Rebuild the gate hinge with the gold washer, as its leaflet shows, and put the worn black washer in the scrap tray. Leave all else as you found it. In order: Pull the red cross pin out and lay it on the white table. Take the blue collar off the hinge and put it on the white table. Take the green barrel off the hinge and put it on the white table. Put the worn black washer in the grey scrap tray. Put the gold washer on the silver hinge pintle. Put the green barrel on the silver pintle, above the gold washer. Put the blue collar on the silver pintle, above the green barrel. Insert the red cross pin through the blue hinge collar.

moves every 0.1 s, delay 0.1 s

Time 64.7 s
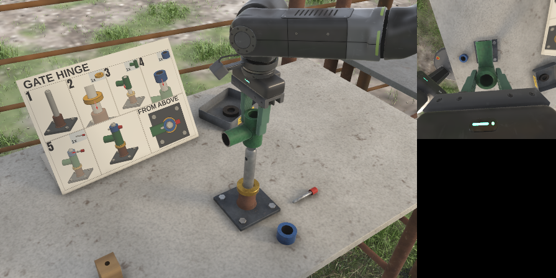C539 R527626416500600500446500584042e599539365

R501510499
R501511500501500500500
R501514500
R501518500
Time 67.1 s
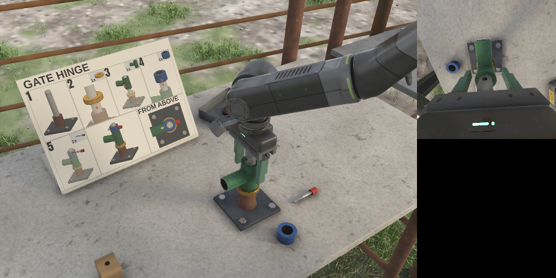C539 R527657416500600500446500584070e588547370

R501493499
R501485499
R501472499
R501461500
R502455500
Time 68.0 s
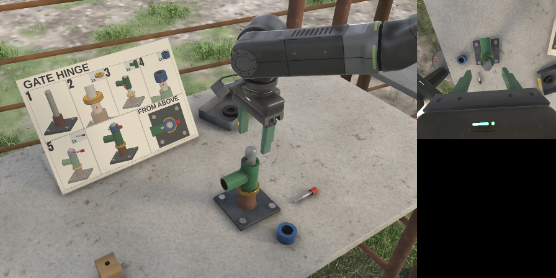C539 R529632415500600501449500586070e601538364

R528510483499515500500
R527520482500517500500
R524525481500517500500
R519530481500517500500
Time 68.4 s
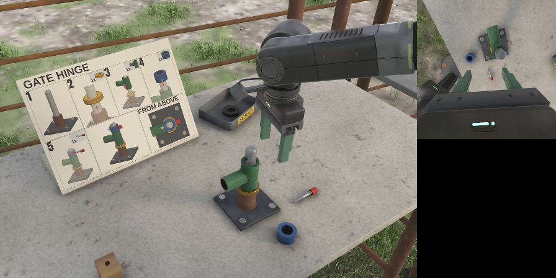C539 R540638408500600500470500595070e607534361

R516532482500517500500
R512534482500517500500
R510535482500518500500
R507537483500517500500
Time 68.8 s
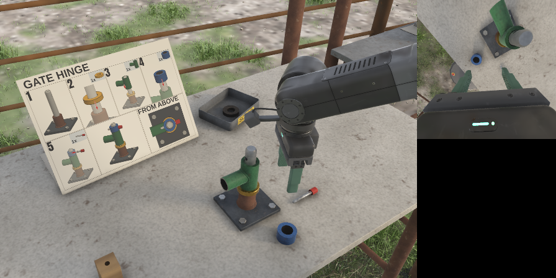C539 R546652400500600500496500600070e605535359

R505536484500516500500
R503533486500515500500
R501527488500513500500
R501519491499508501500
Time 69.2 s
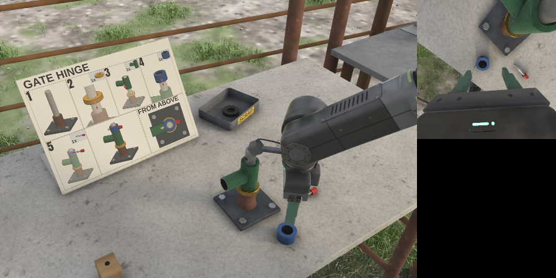C539 R548668393500600500520500598070e597539360

R501511495500505501500
R501505498
hold
hold
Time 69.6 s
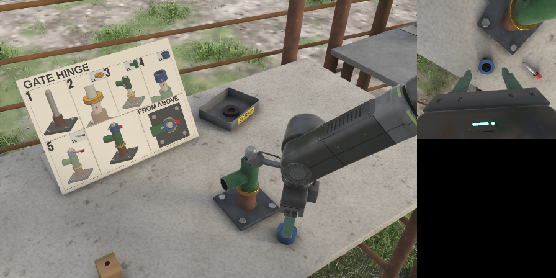C539 R548672392500600500527500596070e595540360

hold
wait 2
R501502500499498500500
R501506500499497500500
R501513500500495500500
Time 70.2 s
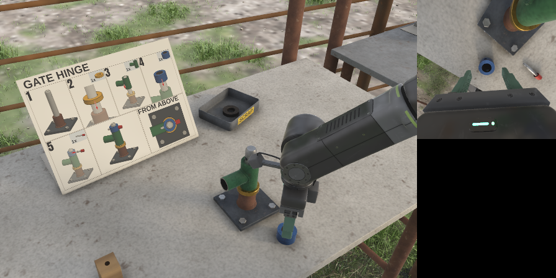C539 R548674392500600499524501597070e594541360

R501519499500493500500
R501520499500494500500
R501519500500497500500
R501514500
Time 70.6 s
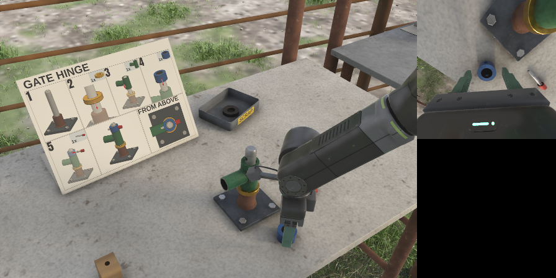C539 R548682392500600499517501599070e588545362

R501509500
R501504500
hold
hold
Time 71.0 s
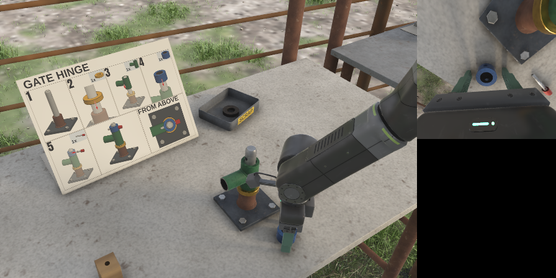C539 R548685392500600499517501599070e586547363

R501499499500500500460
R501499499500500500460
R501499500500500500460
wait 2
R501500500500500500460
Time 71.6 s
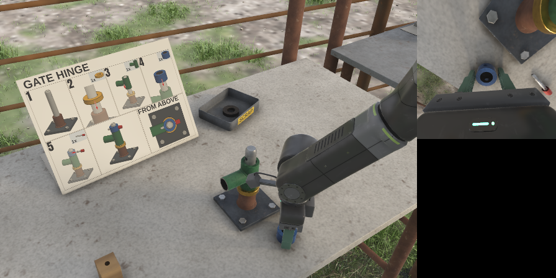C539 R548685392500600499517501599043e586547363

R501500500500500500490
R501500500500500500490
R501500500500500500490
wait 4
R501493499
R501485500
R500471501501499501500
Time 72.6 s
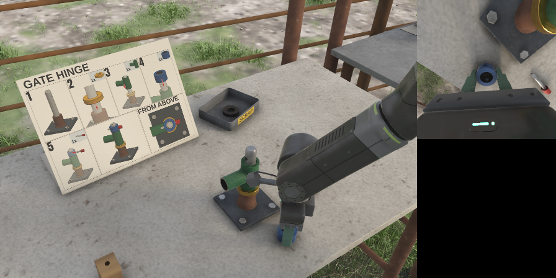C539 R548682392500600499517501599043e588545362

R499458501500498500500
R497450503500496500500
R495449507500493500500
R492452511500488500500
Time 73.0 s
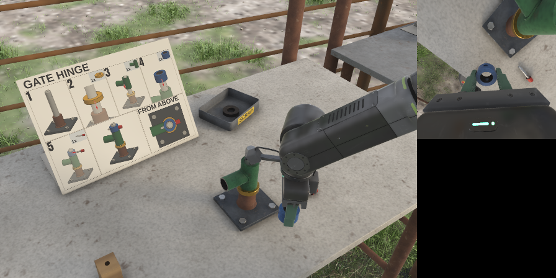C539 R546662393500600500510500599043e601537359

R490456513500485500500
R488461515500483500500
R486466517500482500500
R485472519500482500500
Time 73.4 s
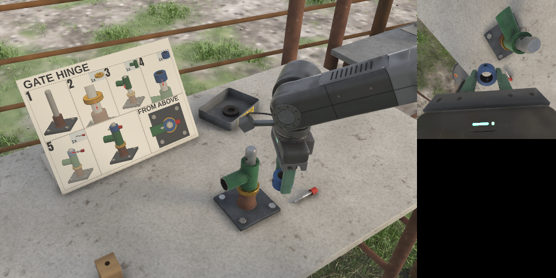C539 R541645400500600499485501599043e606535359

R484475521500482500500
R482479522500483500500
R481483523500483500500
R483489522500485501500
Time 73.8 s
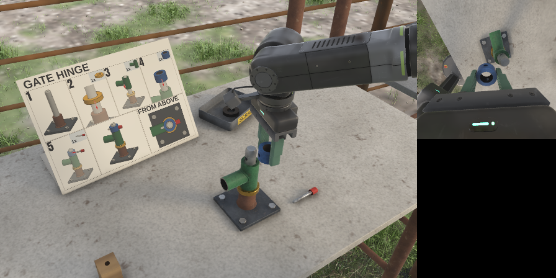C539 R533636409501600499459501591043e601538363

R485492519500487501500
R490495514501491500500
R494498509501495500500
R497499504
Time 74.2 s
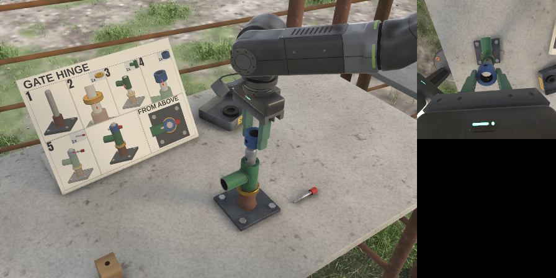C539 R527634416501600500447501585043e597541366

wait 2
R501499499
R501500499
R501503499500499501500
R501507498
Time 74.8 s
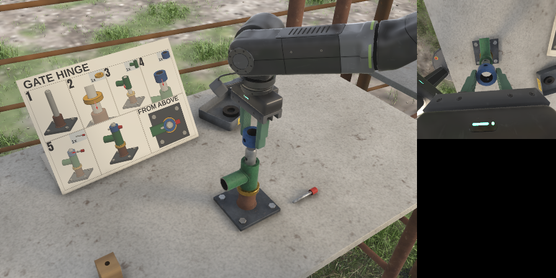C539 R527635416500600500446500584043e597541367

R501510498
R501512499
R501512500
R501512500
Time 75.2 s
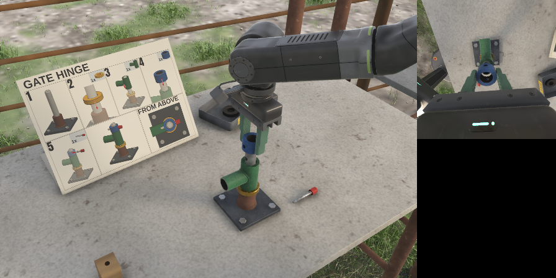C539 R527640416499600499446500584043e595542367

R502514500
R502515500
R502512500
R502509500
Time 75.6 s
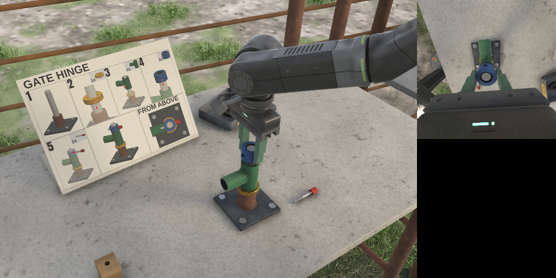C539 R527646416500600499446500584043e593544368

R502504500
hold
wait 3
R502500500500500500527
hold
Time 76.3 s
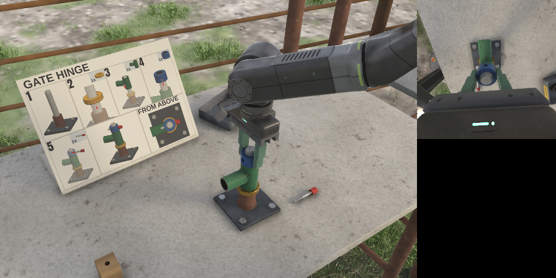C539 R527648416500600500446500584043e593544368

hold
hold
R501499500
hold
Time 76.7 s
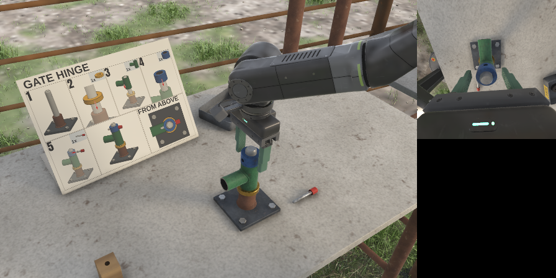C539 R527648416500600500446500584070e593544369

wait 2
R501493499
R501485499
R501477500
R502474500501500500470
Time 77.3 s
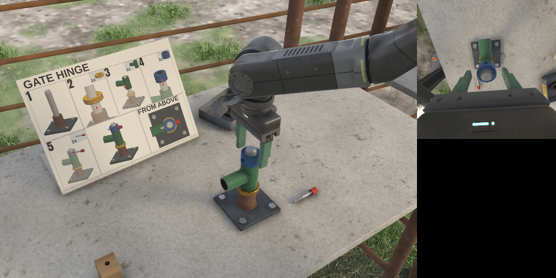C539 R527643416500600500446500584070e595542368

R508480501
R516493503500501499500
R525509506500501499500
R532522507501501499500
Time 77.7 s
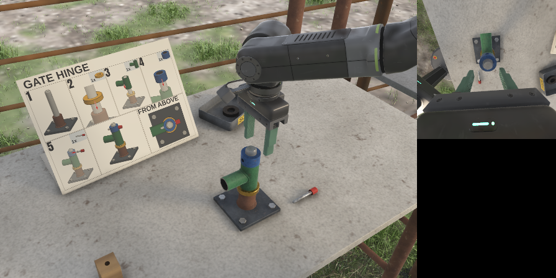C539 R533640417500600500446500584039e599540367

R537530507501501498500
R538533508501500498500
R538534509501500498500
R538535508
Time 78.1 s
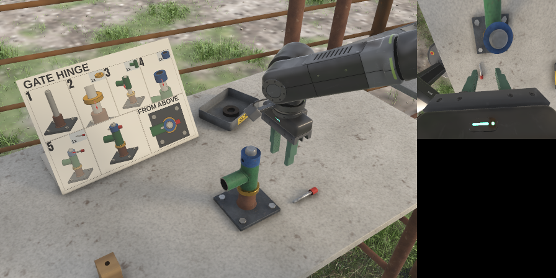C539 R549654421503600502447500585040e602539370

R538535508502501499500
R537534508502501498500
R533529506
R527524505501500499500
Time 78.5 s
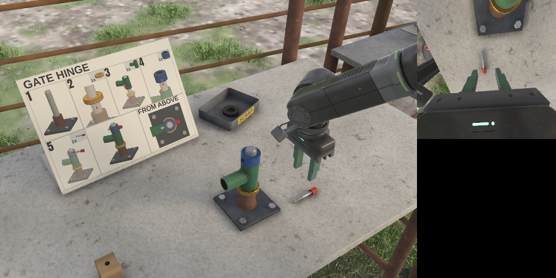C539 R565669425505600503448500585040e601541376

R519516503
R512510502501501499500
R506504501
R502500500500500500500
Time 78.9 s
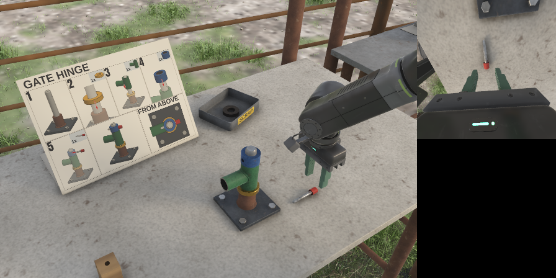C539 R570674426506600504448500586040e601543378

R501499499
hold
hold
R500505499
R500512499
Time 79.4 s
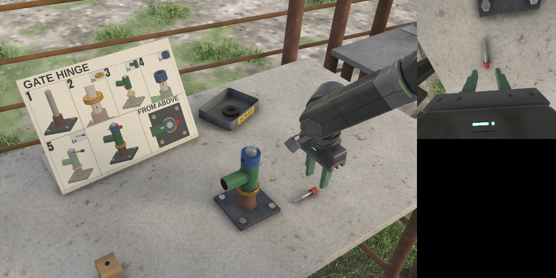C539 R570674426506600504448500586040e600543379

R501519499500499500500
R501522500
R501519500
R501512499
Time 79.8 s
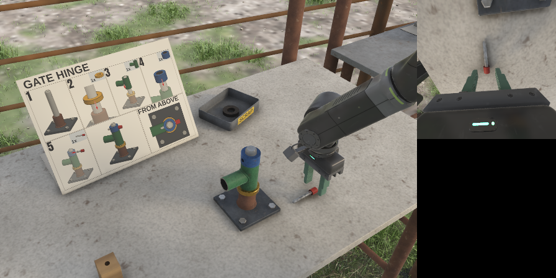C539 R570683426506600504447500585040e595548383

R501505499
R501501499
hold
R500500499500500500460
hold
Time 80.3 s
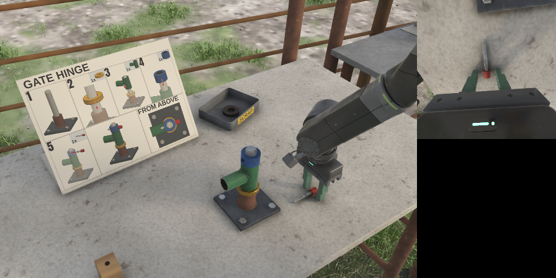C539 R570685426506600504447500585040e594548383

hold
hold
hold
R501499500
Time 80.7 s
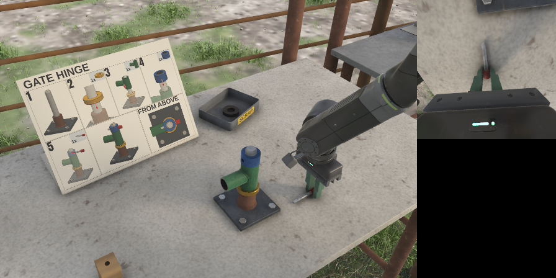C539 R570685426506600504447500585015e594548383

hold
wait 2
R500492499
R500483499
R499469500
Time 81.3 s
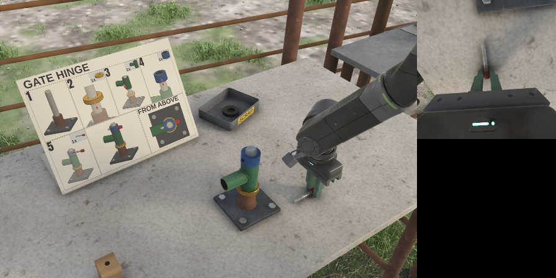C539 R570683426506600504447500585015e596547382

R497457501
R491450503499500501500
R485449505
R475454509498499502500
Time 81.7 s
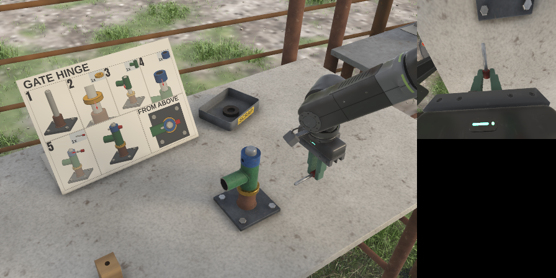C539 R567664427505600503448500585015e605539375

R467460511498499503500
R464470507498499503500
R466480499499499503500
R475489495
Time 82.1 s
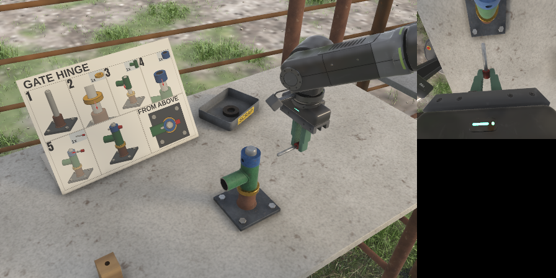C539 R553649431501600501446500584015e604539374

R486496493
R494499495
hold
hold
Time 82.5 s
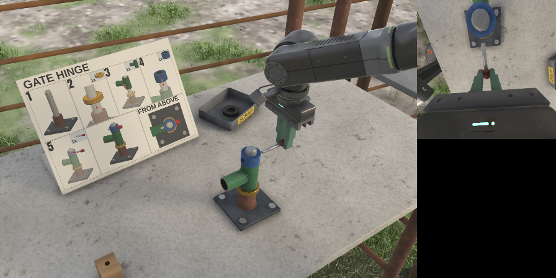C539 R547647429500600501446500584015e603540373

hold
hold
R498500498499500500500
R496500497
R494500496499500501500
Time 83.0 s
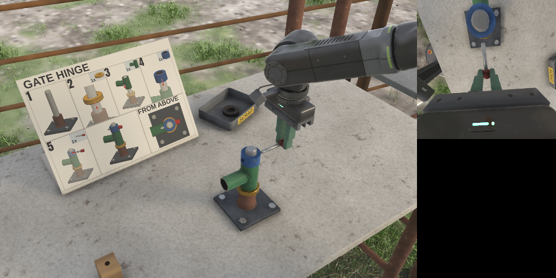C539 R546648428500600500446500584015e602540373

R494499495
R494498495
R494498495
R496499496
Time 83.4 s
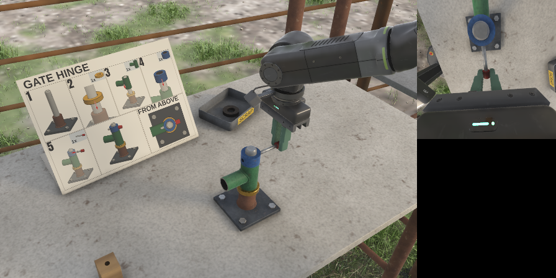C539 R544647427500600499446500584015e601540372

R498500497
R499499498
hold
hold
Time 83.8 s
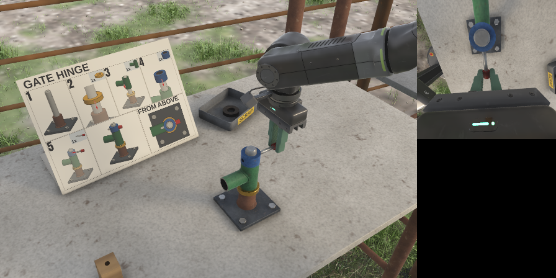C539 R542647426500600499446500584015e600541372

hold
R497499497
R492499494
R488500491
R486500490
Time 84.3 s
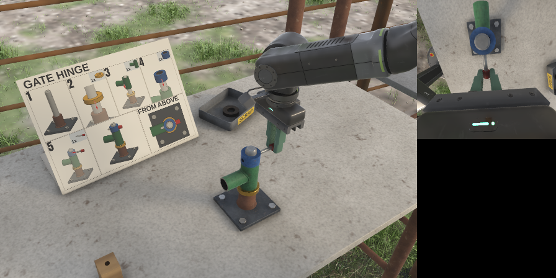C539 R540647424500600499446500584015e599541371

R487499491
R489499492
R492499494
R495499496
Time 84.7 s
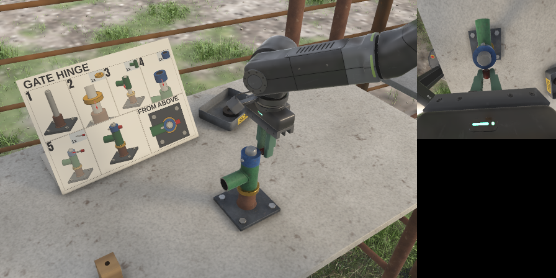C539 R534648420500600499446501584015e596542370

R498499498
hold
hold
R500499499500500500530
hold
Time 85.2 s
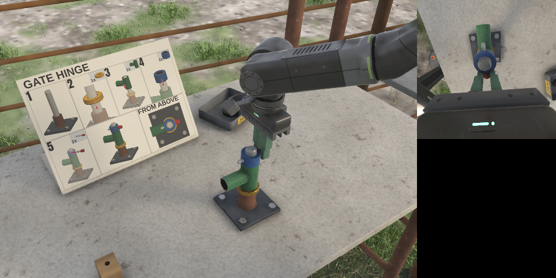C539 R533647420500600499446501584015e596542370

hold
hold
hold
hold
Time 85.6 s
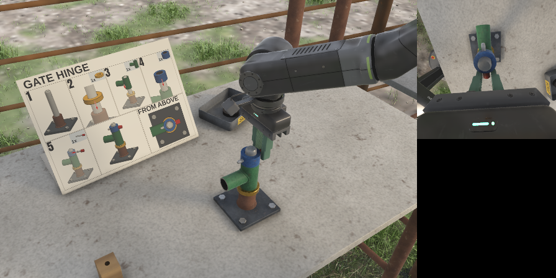C539 R533647420500600499446501584041e596542370

hold
hold
R502496500
R502491500
R504482502501500500540
